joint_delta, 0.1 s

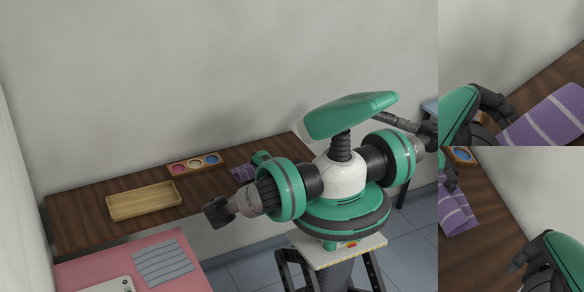R joints 56 72 -51 118 72 -59 12, 487 -230 139, 1 0 -100, 86 52 1, 18, tips 15 24 125, 15 70 126, 7 43 74, -10 40 66, -21 39 60. L joints 44 26 -73 109 -18 -79 79, 513 9 34, 45 2 -89, -89 -3 -45, 39, tips 15 -16 125, 24 -71 126, 6 -70 126, -10 -40 60, -21 -40 54. Torso joints 266. Base. Camera -933 825 1403, 73 -32 -61, -39 -92 0

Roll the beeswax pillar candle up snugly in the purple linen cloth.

R500500500500500500500499t500500499i500500500m500500500r500500500l501500499 L503498506500518497491485t501483497i499510498m500508498r500499498l500500499 B500500500
